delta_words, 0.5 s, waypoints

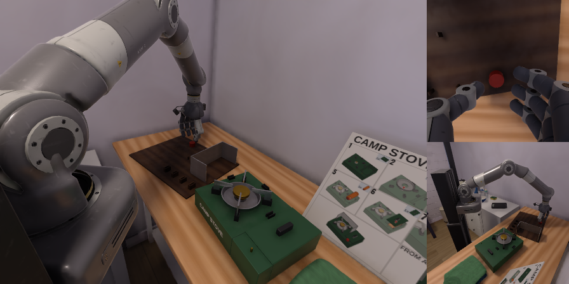R -80 438 916, -3 100 5, -58 -6 81, 43, tips 0 -34 176, 30 32 178, 0 32 178, -30 32 178. Base. Camera 508, 2 46 89, 100 -5 0

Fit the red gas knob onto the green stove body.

R right 1 down 34 away 1 tipnear 1 close 1t500500500i500500501m500500500r500500501 B500500500
